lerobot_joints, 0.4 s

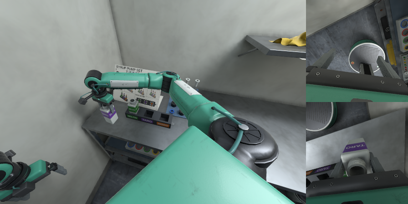R joints 77 28 -75 95 -102 99 -54, 608 -103 167, 1 1 -100, 89 46 1, 58. L joints 53 53 -60 129 73 -103 68, 436 233 119, 0 0 -100, 0 -100 0, 110. Torso joints 678. Base. Head -40 44. Camera 119 -51 632, 55 -46 -70, -64 -77 0
{"right_j1.pos": 76.7, "right_j2.pos": 28.5, "right_j3.pos": -74.7, "right_j4.pos": 94.8, "right_j5.pos": -101.6, "right_j6.pos": 98.9, "right_j7.pos": -53.6, "right_grip.pos": 52, "left_j1.pos": 53.1, "left_j2.pos": 53.4, "left_j3.pos": -59.6, "left_j4.pos": 128.9, "left_j5.pos": 72.9, "left_j6.pos": -102.6, "left_j7.pos": 67.9, "left_grip.pos": 100, "t1.pos": 677.6, "forward.pos": 0.0, "left.pos": 0.0, "turn_left.pos": 0.0, "pan.pos": -39.5, "tilt.pos": 44.2}

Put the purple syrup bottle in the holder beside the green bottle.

{"right_j1.pos": 75.5, "right_j2.pos": 44.0, "right_j3.pos": -71.7, "right_j4.pos": 114.2, "right_j5.pos": -96.5, "right_j6.pos": 101.6, "right_j7.pos": -52.6, "right_grip.pos": 49, "left_j1.pos": 53.2, "left_j2.pos": 53.3, "left_j3.pos": -59.6, "left_j4.pos": 128.9, "left_j5.pos": 72.9, "left_j6.pos": -102.6, "left_j7.pos": 67.9, "left_grip.pos": 100, "t1.pos": 677.7, "forward.pos": 0.0, "left.pos": 0.1, "turn_left.pos": 0.0, "pan.pos": -39.5, "tilt.pos": 44.2}
